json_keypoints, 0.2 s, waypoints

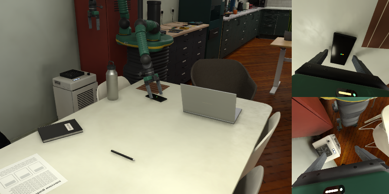R 403 -201 398, 0 0 -100, 0 100 0, 110. L 465 631 26, -2 40 -92, -100 -4 0, 94. Base. Camera 1702 1808 739, -64 -66 -39, -72 69 0
{"right": {"points": [402.9, -200.2, 518.5, 402.7, -265.5, 398.6, 402.7, -135.5, 398.3]}, "left": {"points": [467.4, 583.5, 136.3, 408.5, 628.4, 26.1, 522.1, 633.5, 26.1]}, "base": [0.0, 0.0, 0.000]}

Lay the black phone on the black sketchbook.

{"right": {"points": [402.9, -200.3, 518.4, 402.6, -265.5, 398.6, 402.7, -135.5, 398.3]}, "left": {"points": [467.2, 583.7, 126.2, 408.6, 628.6, 15.8, 522.2, 633.6, 16.2]}, "base": [-0.1, 0.0, 0.000]}
